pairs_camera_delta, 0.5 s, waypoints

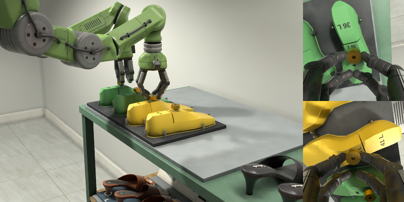R 2 -24 1333, -1 94 35, -98 6 -20, 22, tips 18 -19 147, 18 19 147, -18 12 145, -18 -12 145. L -102 -79 1513, 7 95 31, -29 -28 91, 20, tips 19 18 147, 18 -18 147, -18 -7 143, -18 7 143. Base. Camera 474, 0 -96 -29

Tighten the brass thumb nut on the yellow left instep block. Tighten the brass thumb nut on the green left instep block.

R: position x=+18 y=+2 z=-7 rotation rx=+0.1 ry=+65.9 rz=+20.1 grip=-16 thumb thumb_x=+0 thumb_y=+12 thumb_z=-4 index index_x=+0 index_y=-15 index_z=-6 middle middle_x=+0 middle_y=-7 middle_z=-3 ring ring_x=+0 ring_y=+7 ring_z=-3 | L: position x=-6 y=+5 z=-17 rotation rx=+0.1 ry=+65.8 rz=+20.1 grip=-14 thumb thumb_x=+0 thumb_y=-3 thumb_z=-1 index index_x=+0 index_y=+6 index_z=-2 middle middle_x=+0 middle_y=-6 middle_z=+2 ring ring_x=+0 ring_y=+6 ring_z=+2 | base forward=+0 left=+0 turn_left=+0.0
